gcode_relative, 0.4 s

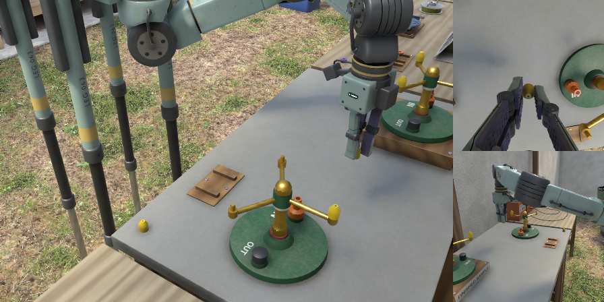R 748 18 149, 1 0 -100, -12 -99 -1, 16. Base. Camera 993 -635 612, -53 62 -58, 76 65 0

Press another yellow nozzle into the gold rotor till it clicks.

G91 G1 X-59.5 Y-57.6 Z30.7 A0.2 B0.2 C-2.6 S0.0
